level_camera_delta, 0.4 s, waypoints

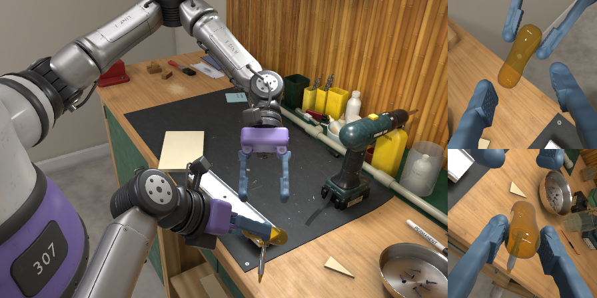R 46 472 469, 73 59 33, 66 -51 -55, 31. L 70 455 545, -6 53 -84, -99 6 11, 55. Camera 1513, 0 55 83, 100 0 0

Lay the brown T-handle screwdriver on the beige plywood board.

R498499500504500502490 L495503506499467546500
